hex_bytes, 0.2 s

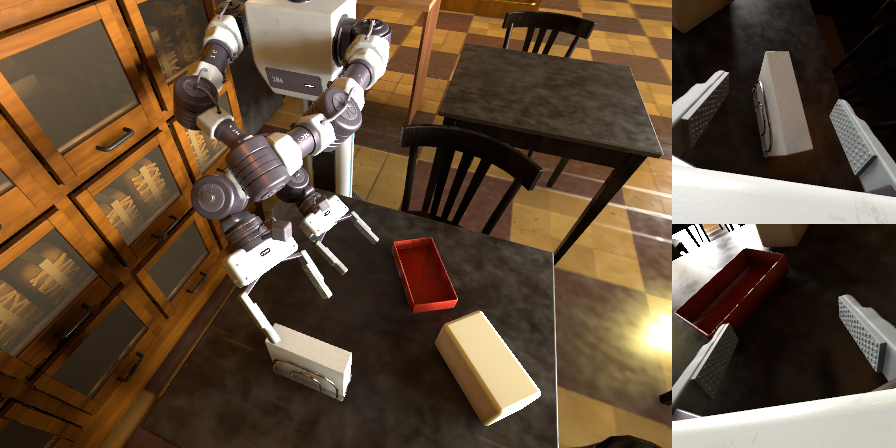R 48 635 479, 69 40 -60, -66 0 -75, 104. L -61 515 268, 55 60 -59, -69 -8 -72, 104. Camera 1419, 0 74 67, 100 0 0

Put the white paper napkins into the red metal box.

80080080080080080000075E8298DE82978E7E0000
